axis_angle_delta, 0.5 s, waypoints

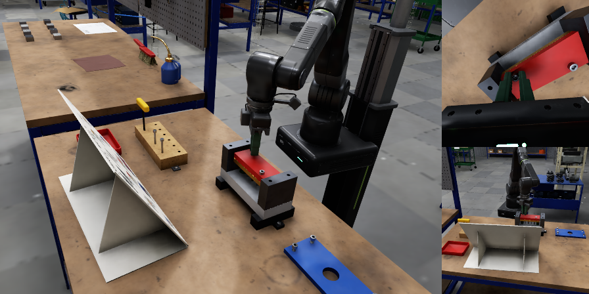R 463 221 138, 0 0 -100, 35 94 0, 11. Base. Camera 881 934 624, -35 -78 -51, -93 37 6

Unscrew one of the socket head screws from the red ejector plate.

position: 0.1 -0.1 -0.1; rotation: 0.00 -0.01 1.00 18.7; gripper: 2.6
base: 0.0 0.0 0.0
